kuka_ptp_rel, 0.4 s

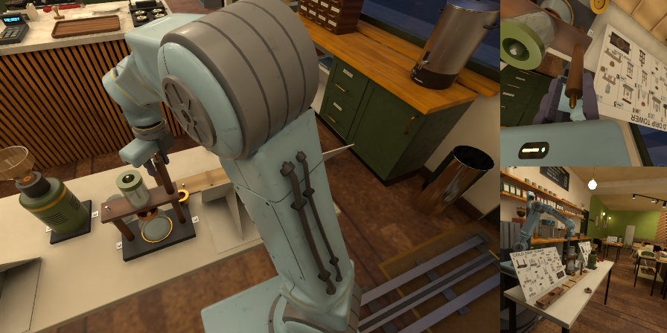R joints -44 17 -23 104 -12 71 138, 462 195 279, -1 0 -100, 64 -76 -1, 33. Torso joints 459. Base. Camera 14 155 697, 62 -26 -74, -38 -92 0

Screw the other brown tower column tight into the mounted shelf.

PTP_REL {A1 1.97, A2 0.28, A3 1.29, A4 -10.25, A5 -5.38, A6 12.40, A7 -11.24}
